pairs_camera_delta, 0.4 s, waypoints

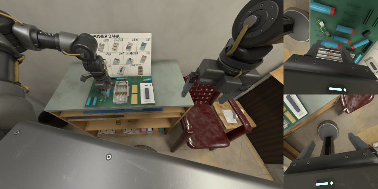R 203 6 314, 0 58 81, 98 17 -12, 110. L -222 -23 609, 0 58 82, -4 -82 58, 64. Base. Camera 1430, 0 -58 -81

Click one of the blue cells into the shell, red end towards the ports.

R: position x=+0 y=+0 z=+0 rotation rx=+0.0 ry=+0.0 rz=+0.0 | L: position x=+46 y=+19 z=-8 rotation rx=-0.2 ry=+0.2 rz=-0.1 grip=-9
